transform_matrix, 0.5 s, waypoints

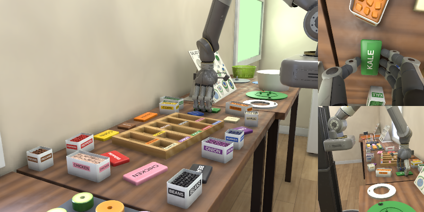R 538 -152 883, 0 1 -100, -7 100 1, 52, tips 0 -40 176, 30 35 178, 0 35 178, -30 35 178. Base. Camera -33 1109 1220, 54 -81 -24, -84 -55 -2
matrix: -0.998 -0.068 0.002 0.538 -0.068 0.998 0.006 -0.152 -0.002 0.006 -1.000 0.883; gripper: 0.052; thumb: 0.000 -0.040 0.176; index: 0.030 0.035 0.178; middle: 0.000 0.035 0.178; ring: -0.030 0.035 0.178
base: 0.000 0.000 0.000

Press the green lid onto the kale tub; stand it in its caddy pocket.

matrix: -0.998 -0.069 -0.002 0.544 -0.069 0.997 0.015 -0.150 0.001 0.015 -1.000 0.917; gripper: 0.037; thumb: 0.000 -0.036 0.175; index: 0.030 0.034 0.177; middle: 0.000 0.033 0.178; ring: -0.030 0.033 0.178
